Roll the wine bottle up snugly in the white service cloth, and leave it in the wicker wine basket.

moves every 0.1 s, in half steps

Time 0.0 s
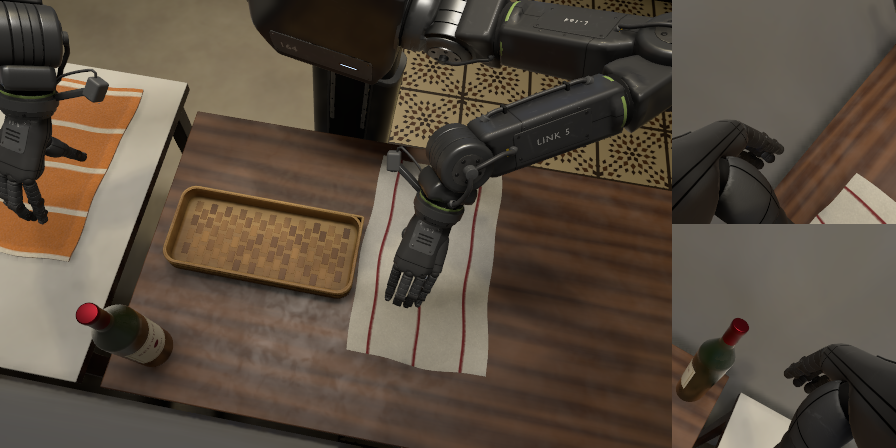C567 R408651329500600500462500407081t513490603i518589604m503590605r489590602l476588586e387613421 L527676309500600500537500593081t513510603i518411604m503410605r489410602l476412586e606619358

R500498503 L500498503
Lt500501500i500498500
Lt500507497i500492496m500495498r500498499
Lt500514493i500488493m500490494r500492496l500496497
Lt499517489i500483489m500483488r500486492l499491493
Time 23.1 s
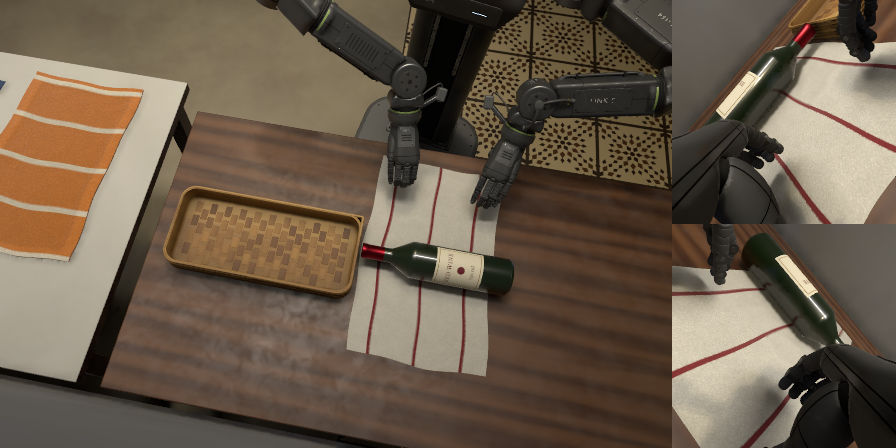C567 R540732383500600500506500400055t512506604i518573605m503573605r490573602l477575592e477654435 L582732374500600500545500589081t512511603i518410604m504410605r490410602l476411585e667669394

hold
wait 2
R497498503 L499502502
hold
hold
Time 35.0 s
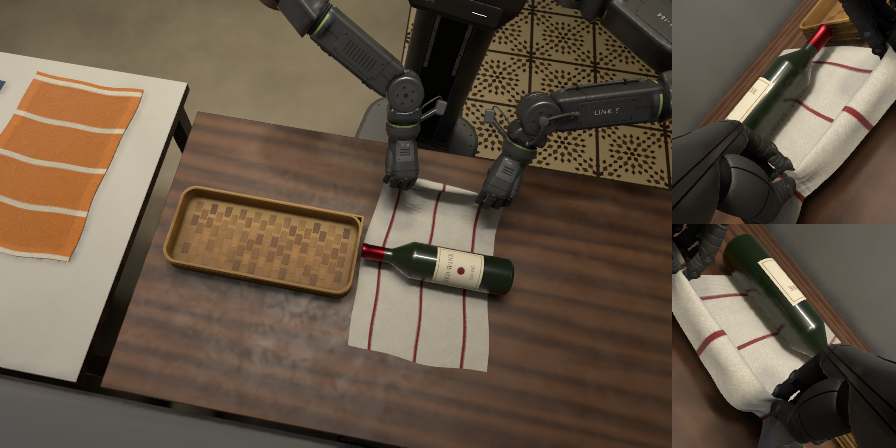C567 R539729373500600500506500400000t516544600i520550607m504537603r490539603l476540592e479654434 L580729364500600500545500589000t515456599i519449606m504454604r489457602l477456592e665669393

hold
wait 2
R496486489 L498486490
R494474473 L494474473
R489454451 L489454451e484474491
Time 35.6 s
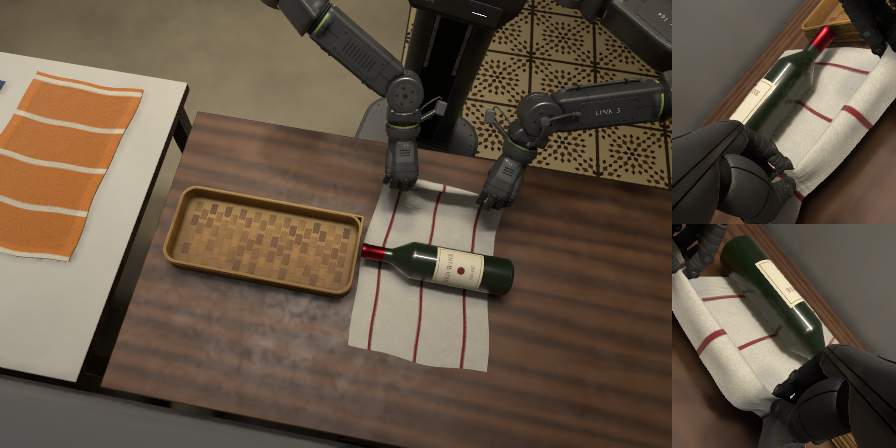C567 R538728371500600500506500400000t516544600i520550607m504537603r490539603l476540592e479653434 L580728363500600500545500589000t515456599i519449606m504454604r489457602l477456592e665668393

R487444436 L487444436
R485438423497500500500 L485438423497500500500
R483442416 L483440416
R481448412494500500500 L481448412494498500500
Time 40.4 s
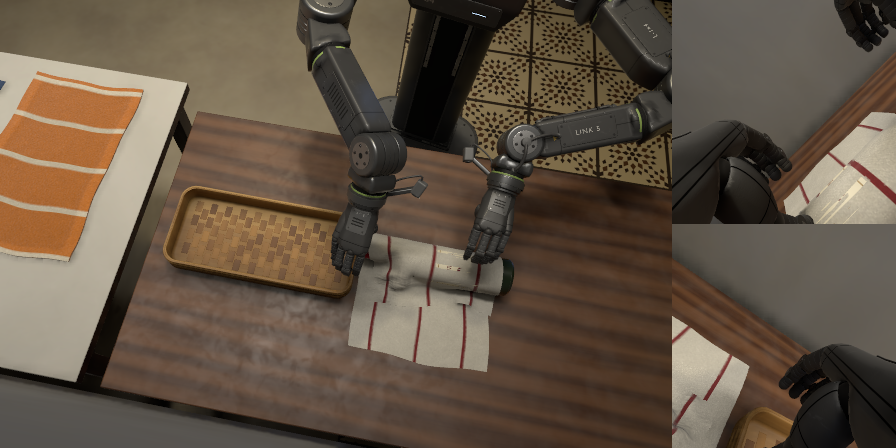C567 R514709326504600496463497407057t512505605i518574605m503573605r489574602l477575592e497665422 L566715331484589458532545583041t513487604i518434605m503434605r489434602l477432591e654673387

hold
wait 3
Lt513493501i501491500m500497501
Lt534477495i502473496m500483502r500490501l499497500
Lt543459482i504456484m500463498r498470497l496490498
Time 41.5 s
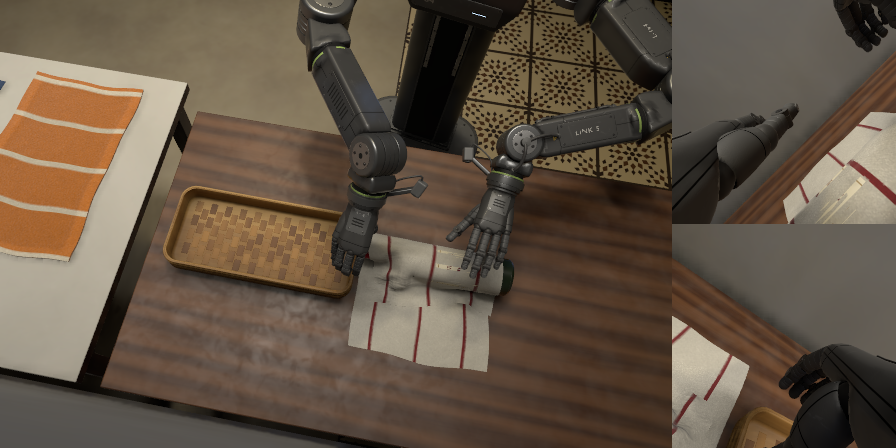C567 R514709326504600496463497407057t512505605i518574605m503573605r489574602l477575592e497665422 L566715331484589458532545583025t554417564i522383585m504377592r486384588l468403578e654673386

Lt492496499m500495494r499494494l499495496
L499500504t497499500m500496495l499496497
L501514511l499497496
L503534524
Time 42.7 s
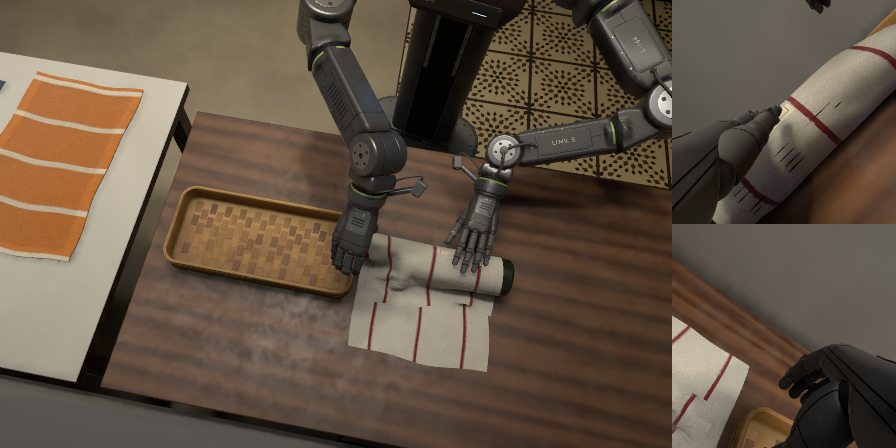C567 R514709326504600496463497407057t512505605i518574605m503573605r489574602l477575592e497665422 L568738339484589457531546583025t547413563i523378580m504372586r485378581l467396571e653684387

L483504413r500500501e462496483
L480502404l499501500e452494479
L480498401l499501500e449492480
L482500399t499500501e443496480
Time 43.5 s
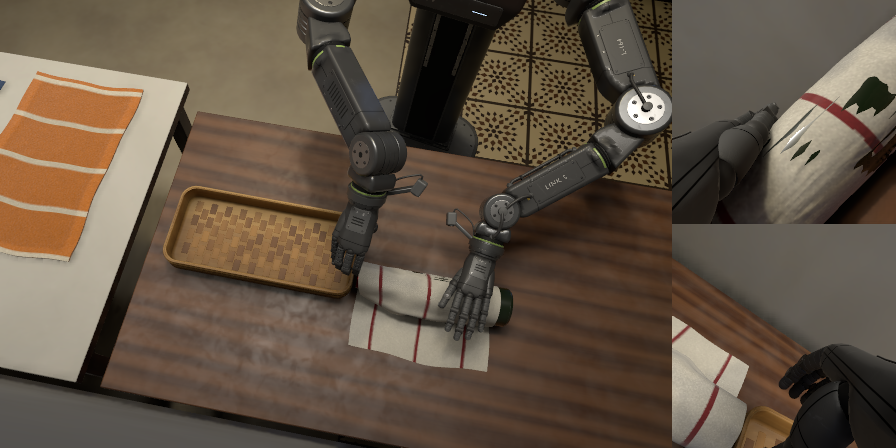C567 R514709326504600496463497407057t512505605i518574605m503573605r489574602l477575592e497665422 L561738309483589458531545584023t545411561i523380581m504372586r485378582l466397572e637683382

L485506423t499501503l500498498
L488504444t500501502r500500501
L492494469l500499498
L495482490t502501501e483486496
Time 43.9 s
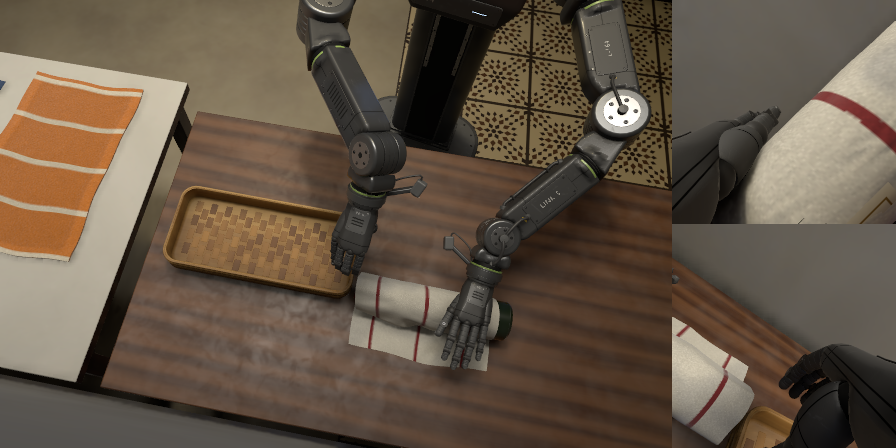C567 R514709326504600496463497407057t512505605i518574605m503573605r489574602l477575592e497665422 L559737296484590459531544584025t544413564i523380581m504372586r485378582l466396571e627683380

L493468520496502499500t503501500
L488458548497504500500
L483464581498508499500t501499499l500499498
L476476601500510500500
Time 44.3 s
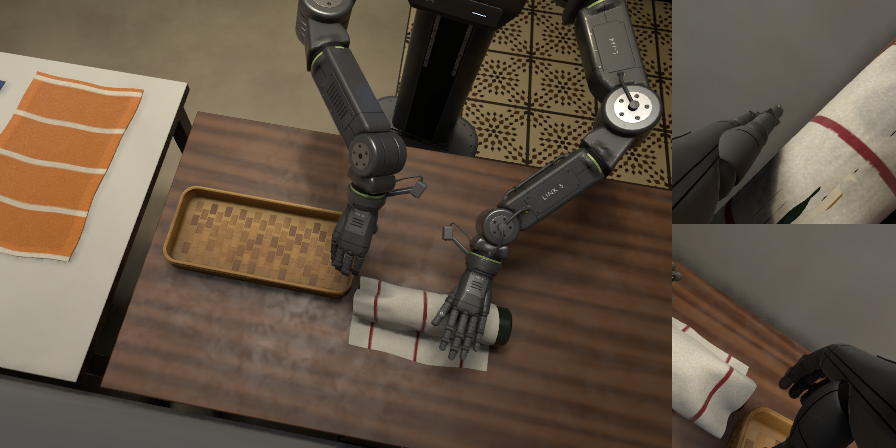C567 R514709326504600496463497407057t512505605i518574605m503573605r489574602l477575592e497665422 L557732302483589458533545583025t547414564i523380581m504372586r485378582l467398573e632680380

L473486614500512500500t499499499
L472490618500512500500e536496507
L470492620500512500500t500500499e529496506
L470492620500512500500l499498497e520494504
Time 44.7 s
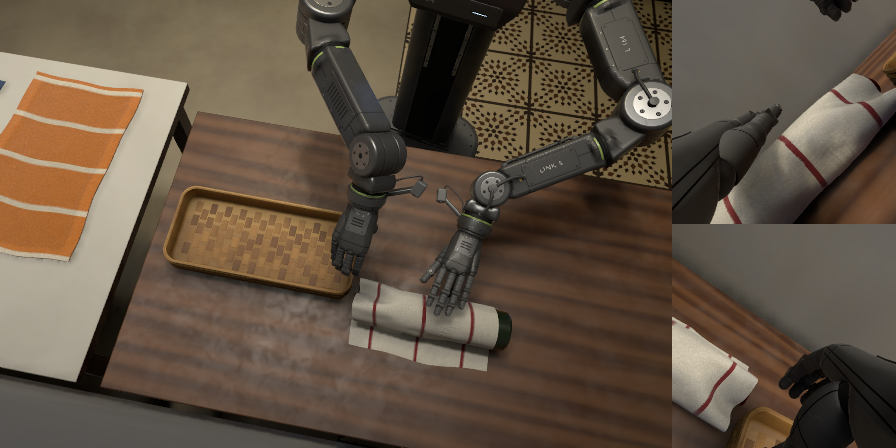C567 R514709326504600496463497407057t512505605i518574605m503573605r489574602l477575592e497665422 L553730321480589458538546580024t546413563i523380581m504372586r485378582l467398573e639679382

L470492620501514498500t501500500
L473492617501512498500
L476492601503510500500t499500500
L482494579503508500500
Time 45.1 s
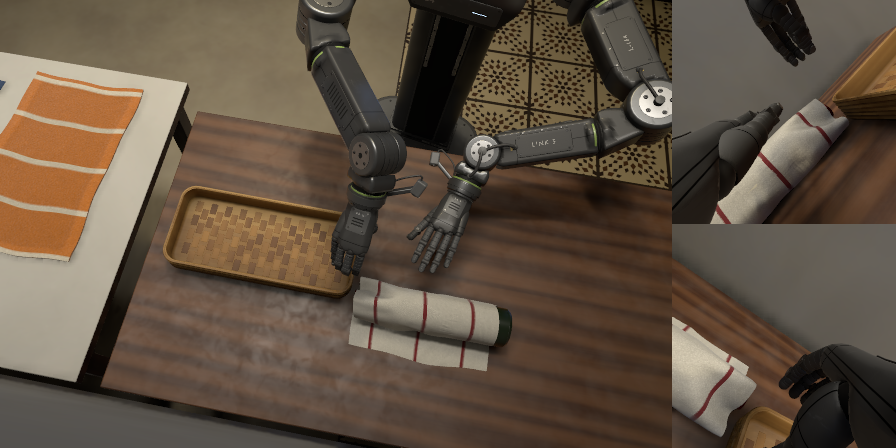C567 R514709326504600496463497407057t512505605i518574605m503573605r489574602l477575592e497665422 L548729340478589460543546578025t547413562i523380581m504372586r485378582l467398573e641679382

L486496549
L493498526500504500500
hold
Lt500499500
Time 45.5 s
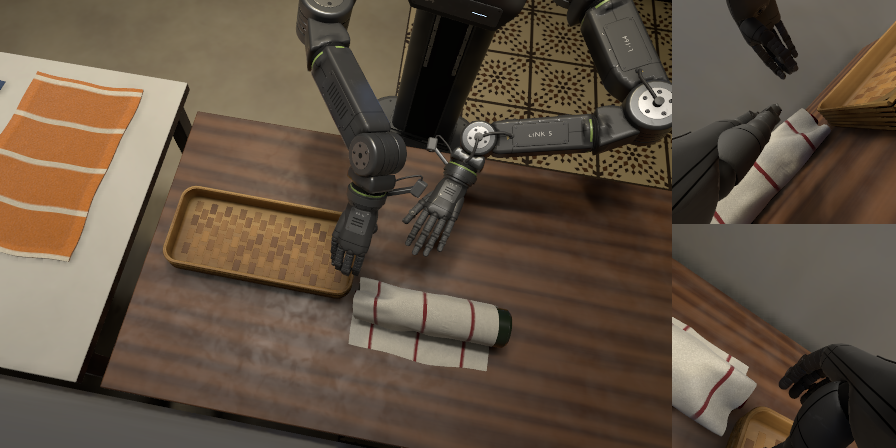C567 R514709326504600496463497407057t512505605i518574605m503573605r489574602l477575592e497665422 L547729346477589461545546577025t546413562i523380581m504372586r485378582l467398573e641680382

hold
hold
hold
Lt501500500
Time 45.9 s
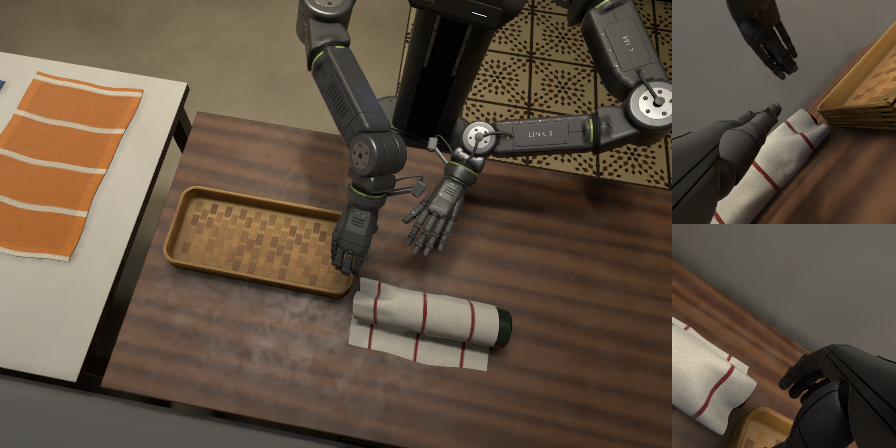C567 R514709326504600496463497407057t512505605i518574605m503573605r489574602l477575592e497665422 L547729346477589461545545577024t547412562i523380581m504372586r485378582l466397573e641680382

Ll500499498
B502500501
B509499508
Lt499500500 B520498520
B532498531
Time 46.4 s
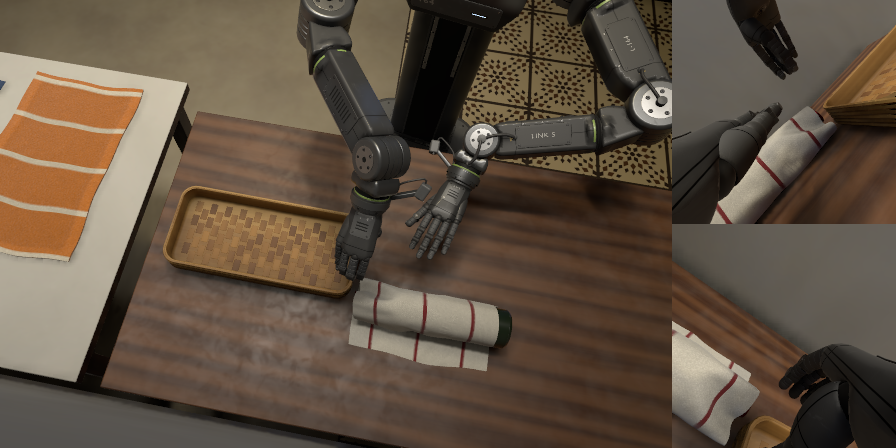C567 R516709322504600495465497406057t512505605i518574605m503573605r489574602l477575592e497665417 L549728342478589460543546578024t547413562i523380581m504372586r485378582l467398573e642680381

B540498538
B542497540
B540497538
B533498531
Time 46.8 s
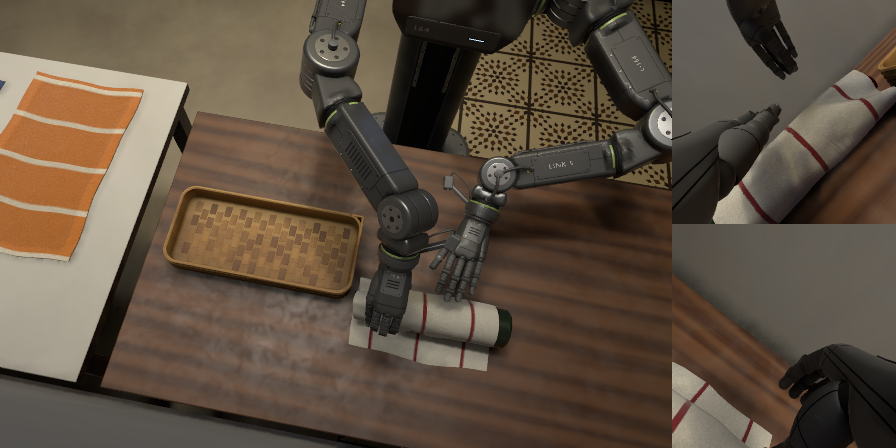C567 R527710301504600497475498403057t512505605i518574605m503573605r489574602l477575592e499665392 L558730325482589459535545582024t546413562i523380581m504372586r485378582l467398573e647680373

B522499521
hold
hold
hold
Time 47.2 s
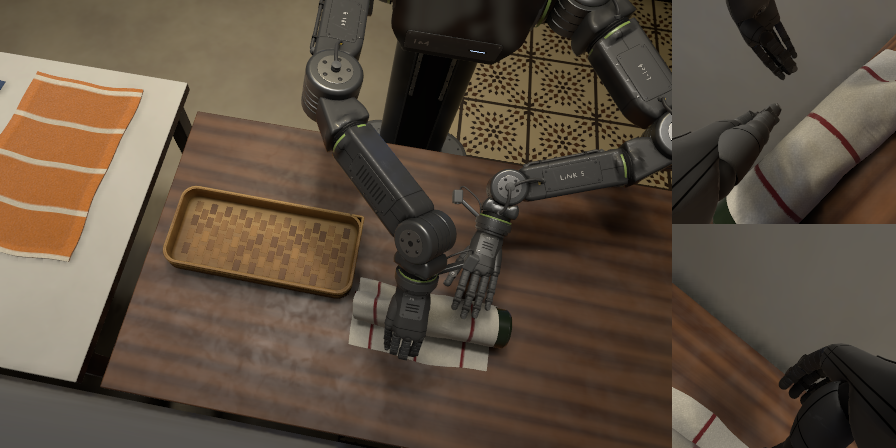C567 R534710291504600497480498402057t512505605i518574605m503573605r489574602l477575592e500665384 L563729317484589458531545584024t546413562i523380581m504372586r485378582l467398573e650680370

hold
hold
hold
Ll500498497
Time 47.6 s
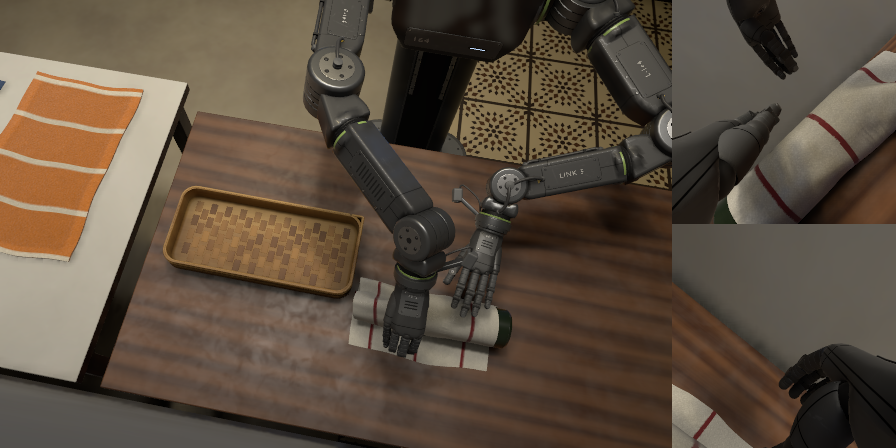C567 R534710292504600497480498402057t512505605i518574605m503573605r489574602l477575592e501665385 L563729317484589458531545584024t546413562i523380581m504372586r485378582l467398573e650680371

Ll500499498
Ll499498497
hold
Ll499498497
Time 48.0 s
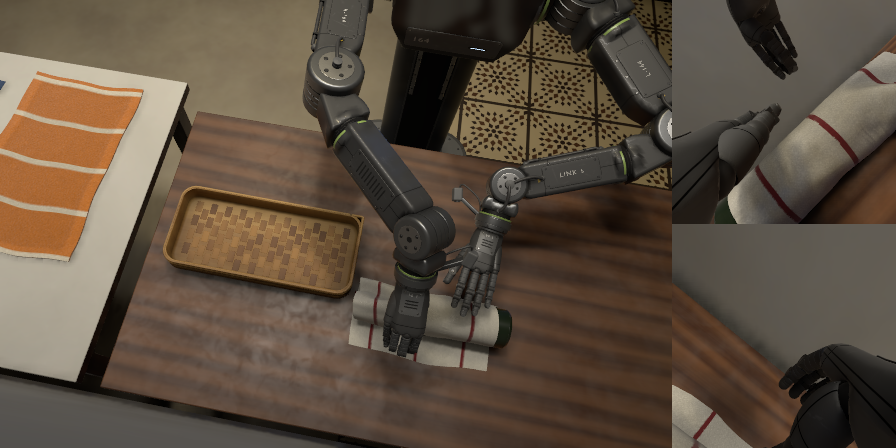C567 R534709292504600496480497402057t512505605i518574605m503573605r489574602l477575592e501665385 L563729318484589457531546583024t546413562i523380581m504372586r485378582l467398573e650680370

hold
hold
L500516503500502500500
L500534503
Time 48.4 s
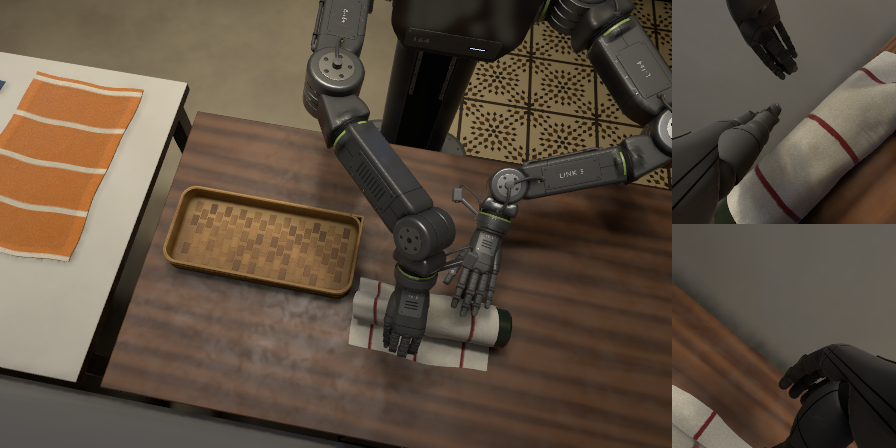C567 R534709292504600496480497402057t512505605i518574605m503573605r489574602l477575592e501665385 L563729318484589457531546583024t546413562i523380581m504372586r485378582l466398573e650680371

L500550500500502500500
L498552493
L494538471
L488520447e471506488
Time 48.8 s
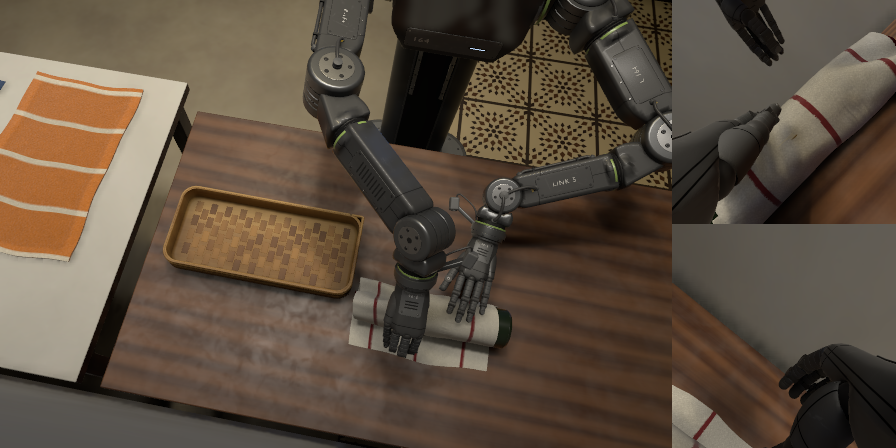C567 R534709292504600496480497402057t512505605i518574605m503573605r489574602l477575592e501665385 L563737316483589458532546583025t546413562i523379580m504371586r485378582l466397572e648685371

L485508426e462494483
L481504415i499501502r500501500l500501501e453492481
L481502409l501503503e446496480
L481500406e440498480
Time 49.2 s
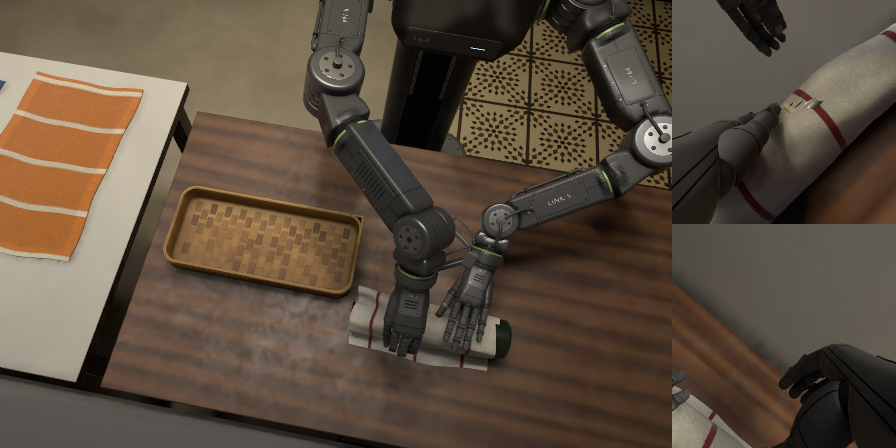C567 R534709292504600496480497402057t512505605i518574605m503573605r489574602l477575592e501665384 L560738303484589457532546583024t546412561i522379581m504371586r485379584l466396571e641684368

L482502405r500501500l500501500e436500482
L482502402t500501503r500501500l500501500e428500482
L482502402t499501503r500497497l499498496
L482504405t500501503
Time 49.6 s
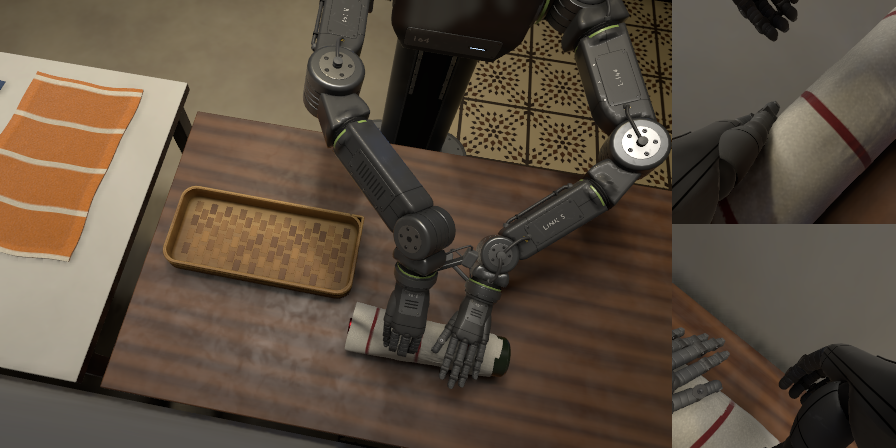C567 R534709293504600496480497402057t512505605i518574605m503573605r489574602l477575592e501665385 L557738288483589458532546583023t547411560i522380582m504371586r485383587l467400575e630683365

L483506413t500502504
L488506426r500500499l500498497
L492508445r500500499
L496508462r500500499
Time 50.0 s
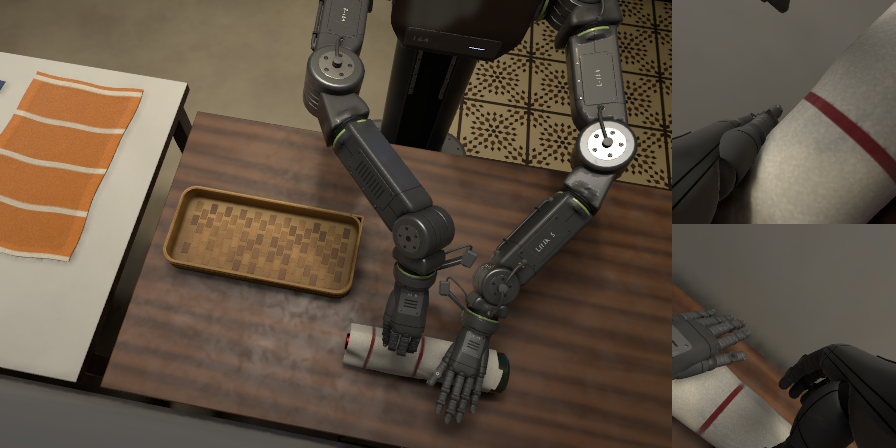C567 R534709293504600496480497402057t512505605i518574605m503573605r489574602l477575592e501665385 L554737274483590459532545584025t546413564i522380582m504371586r485381585l467399574e617684364

Lr500498497
L499504492t502501500
R494500500 L501494498
R486504498 L504480501
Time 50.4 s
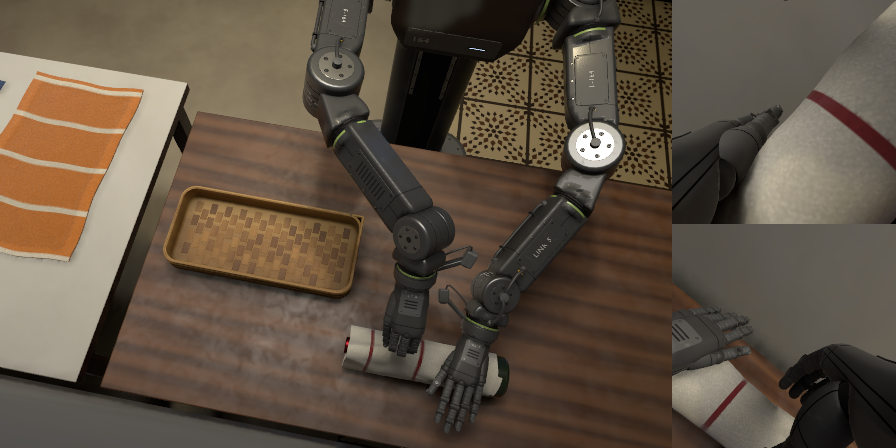C567 R534709292504600496480497402057t512505605i518574605m503573605r489574602l477575592e501665385 L554737271483590459532545584025t547413564i522380582m504371586r486381586l467399574e614684364

R474506496 L519460506505500504500t501500499e524464494
R467508495 L537442509515498510500e541438496
R463508497 L559440514525494517500t499499499e552424498
R463510497 L575446517530492521500
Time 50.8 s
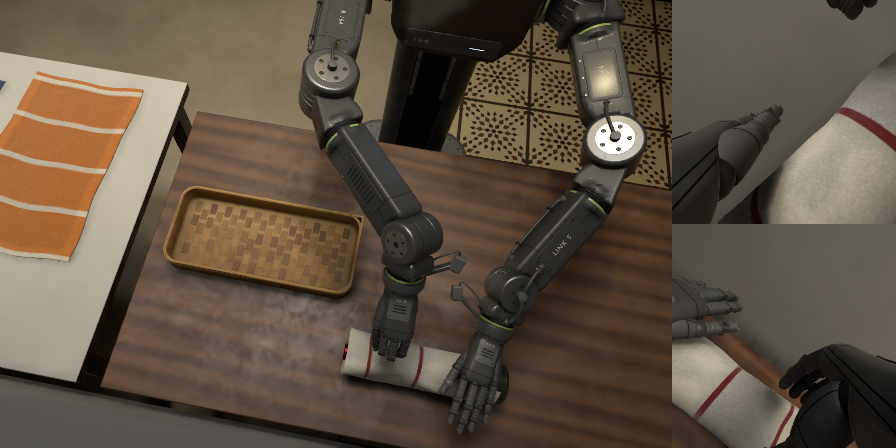C567 R529711291505600496480497402057t512505605i518574605m503573605r489574602l477575592e499666385 L559730271480591464529540587025t547413563i522380582m504371586r486381586l467398574e620676363

R463512494 L584454520534492522500
R461512493 L586456519536492523500
R461512493 L586456519537492524500
R463510494 L581456520536492523500
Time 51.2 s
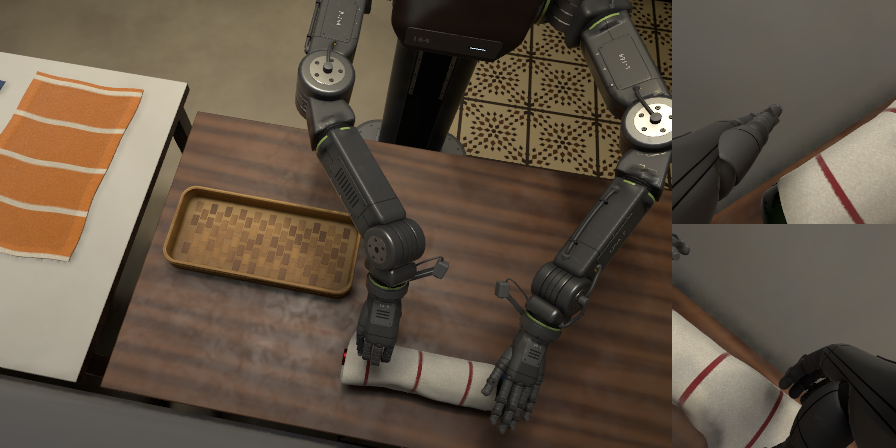C567 R523713289504600497480497402057t512505605i518574605m503573605r489574602l477575592e497668385 L573723274469593482520525595025t547413563i522380582m504371586r486381586l467398574e632666364

R467508495 L568462519531494522500
R476506497 L551468518525496517500
R483504501 L532480512
L515490507507500504500
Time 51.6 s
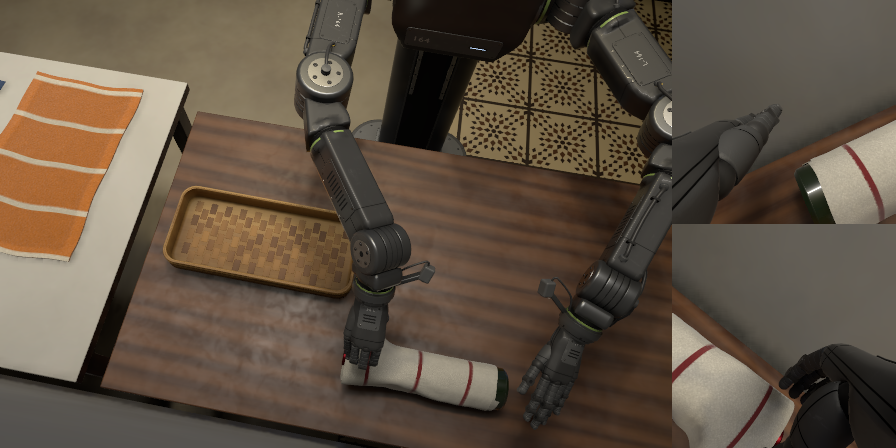C567 R518714288504600496480497402057t512505605i518574605m503573605r489574602l477575592e496669385 L583717277460592495515512598025t547413563i522380582m504371586r486381586l467398574e640667366

hold
hold
hold
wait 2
L498498506
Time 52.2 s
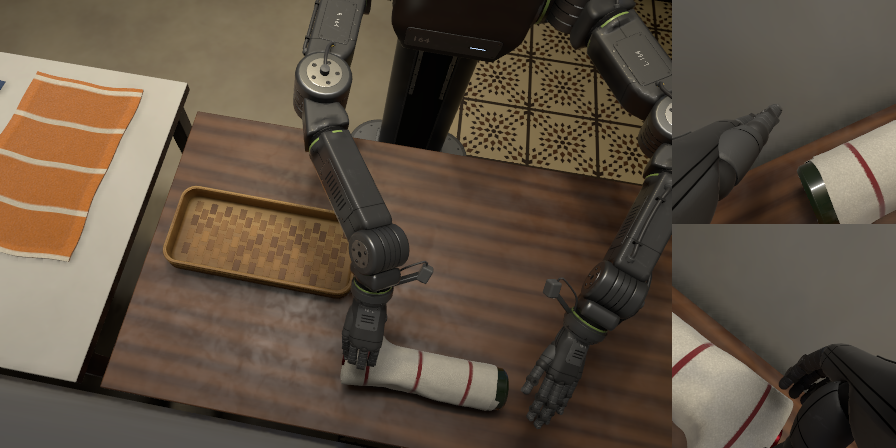C567 R518715288504600496480497402057t512505605i518574605m503573605r489574602l477575592e496669385 L583717277460591496515511598025t547413563i522380582m504371586r486381586l467398574e641667367

hold
hold
hold
Lr499496496l499498497
Lt512507503i500501501
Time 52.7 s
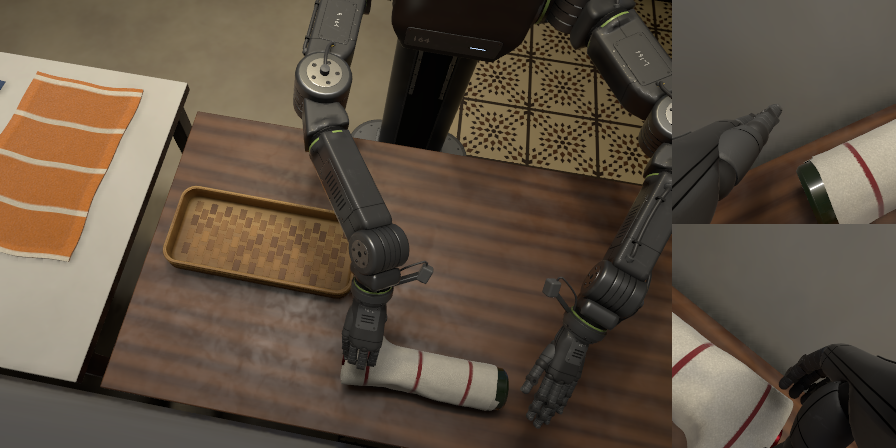C567 R518715288504600496480497402057t512505605i518574605m503573605r489574602l477575592e496669385 L583717277460591496515511598025t547413563i522380582m504371586r486380585l467398574e641667367

Lt525532515i498505504m500504503r500500499l500497497
Lt518561528i497507506m500510504r502502502l502497497
Lt488583531i496508506m500514504r504507504l505497497
Lt450585515m500512502r504507503l506498498
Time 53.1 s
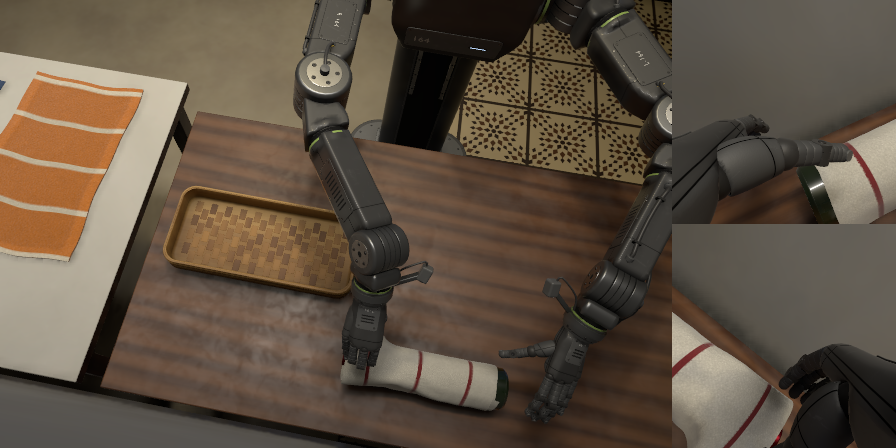C567 R518715288504600496480497402057t512505605i518574605m503573605r489574602l477575592e496669385 L583717277460591496515511598081t559485596i518388589m504385591r488384586l470395570e641667367

Lt447560499l505499499
Lt467533491m500503500r501503501
Lt486513492r500502501
hold
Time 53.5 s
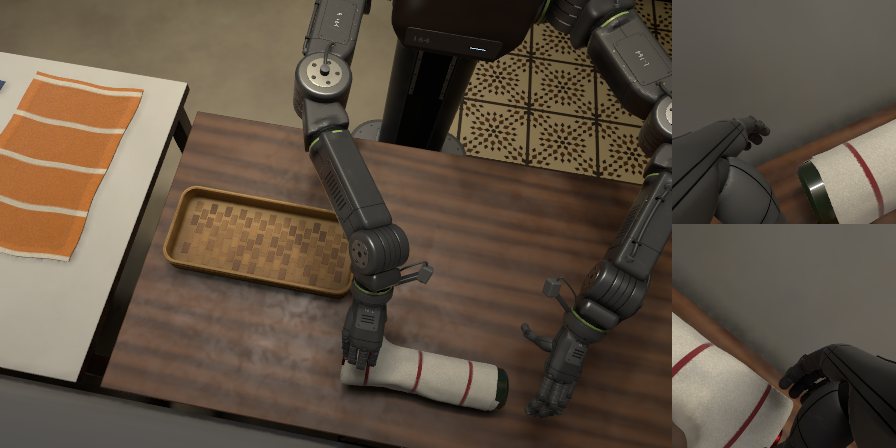C567 R518715288504600496480497402057t512505605i518574605m503573605r489574602l477575592e496669385 L583717277460591496515511598081t516530591i518389589m504389591r490388588l474395570e641667367

R499502502498500499500 L496500502t498498503i500505504m500505504r500505504l501502503
R497512497493498499500 L487512494500498500500t498489508i500511508m500510508r500510508l502507508
R496526489486496501500 L478528486501496498500t499489508i500513510m500512509r500513509l502509509
R493546481479496503500 L469546478501494498500t499491505i500511507r500509506l502509509
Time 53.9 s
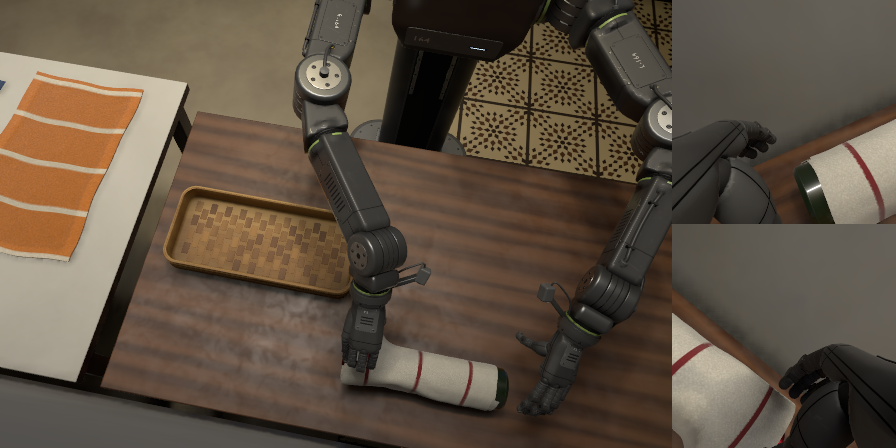C567 R517717287504600492481493402057t512505605i518574605m503573605r489574602l477575592e496670385 L581720275460592496514510598081t513521598i518400598m504400599r490400596l476403578e638669366

R491558477476496503500 L464556477i500506504m500506504r500506504l501504503
R494566479482496503500 L466558484501496498500t500497502r500503502l500503502
R497562485489498501500 L470556492t500499501i500504502m500503501l500501501
R501560490 L474552499t500507495i500501500m500501500
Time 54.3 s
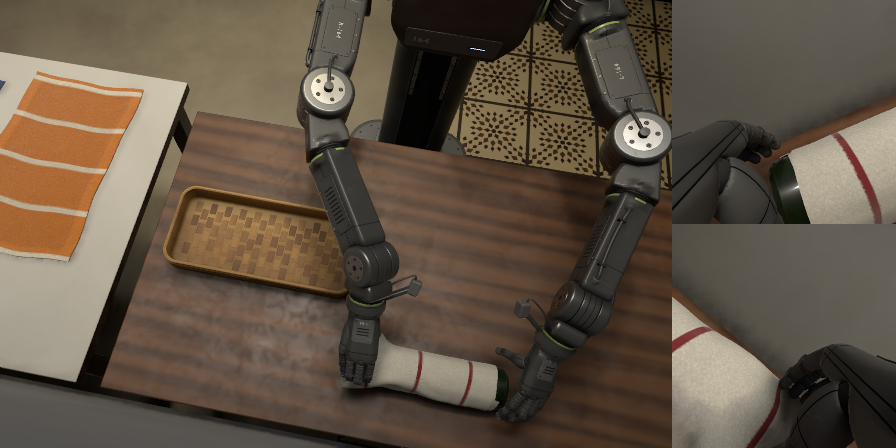C567 R517728282503598483483483403057t512505605i518574605m503573605r489574602l477575592e498677385 L575730272461592497512509599081t513518600i517406602m504405602r490403599l476406581e628676364

R501554493 L477550502t500502499
R501546496 L480542504t500490503i500502501m500502501
R501534498 L486530504t500474507i500510503m500506501
L490516505t500495502i500502501m500501501
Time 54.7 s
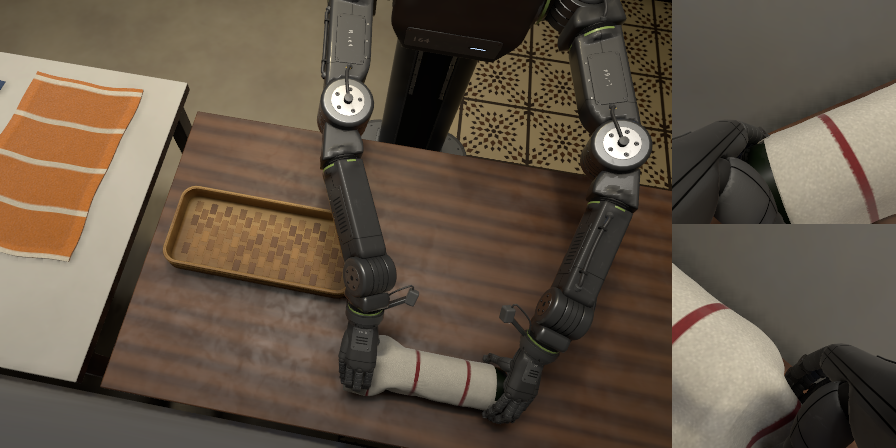C567 R517736280503598482483483403057t512505605i518574605m503573605r489574602l477575592e506683384 L573737271461592496512509599081t512505603i517412603m504408603r490404599l476406582e622681364

R500506506 Lt500508497i500495498m500497499
hold
hold
Lt500502500
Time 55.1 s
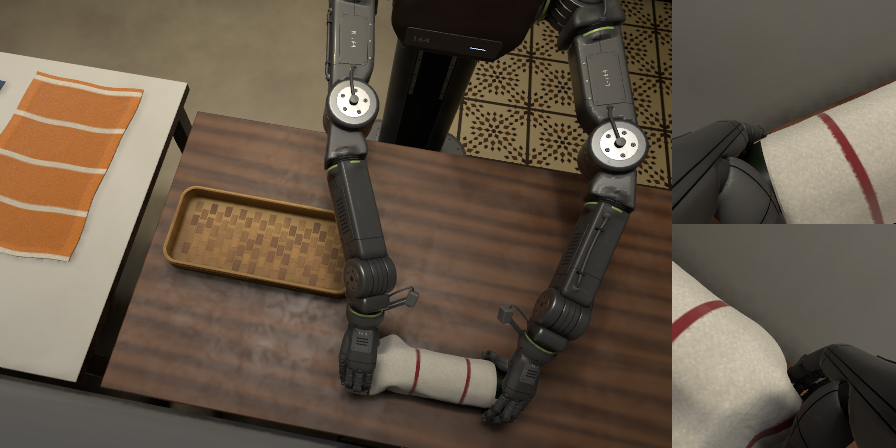C567 R517737280503598482483483403057t512505605i518574605m503573605r489574602l477575592e509684384 L572738271461592496512509599081t512517600i517405601m504404602r490404599l476406582e621682364

hold
Lt500499500
L500496506
L500494506
hold
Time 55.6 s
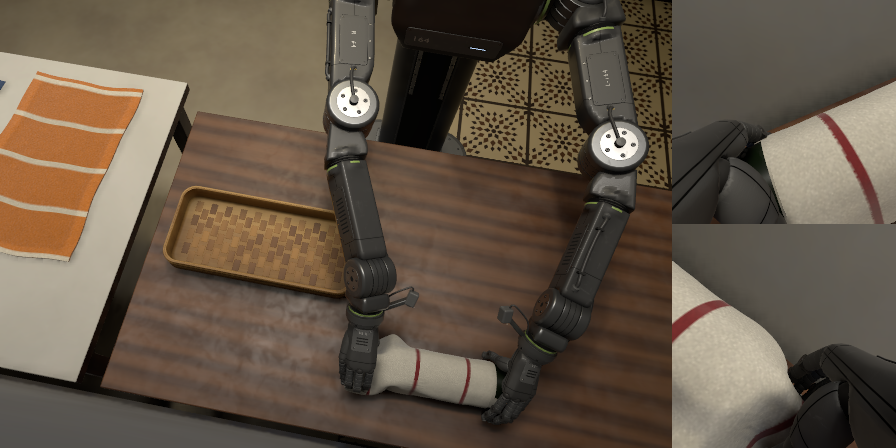C567 R517737280503598482483483403057t512505605i518574605m503573605r489574602l477575592e509684384 L572738271461592496512509599081t513516600i517405601m504404602r490404599l476406582e621682364

hold
hold
hold
L499498507
Rt500501500i500497500m500498500r500499500l500499500
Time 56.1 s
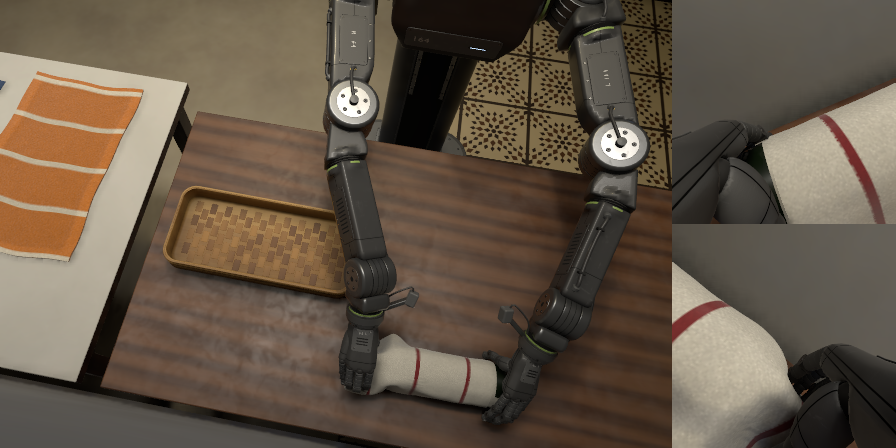C567 R517737280503598482483483403057t512505605i518574605m503573605r489574602l477575592e509684384 L572737271461592496512509599081t512516600i517405601m504404602r490404599l476406582e622682364

Rt500504500i500494500m500495500r500495500l500495500
R501500508i500494500l500496500
Rt500504500i500494500m500495500r500495500l499499499
Rt500504500i500495500m500495500r500495500l499502498
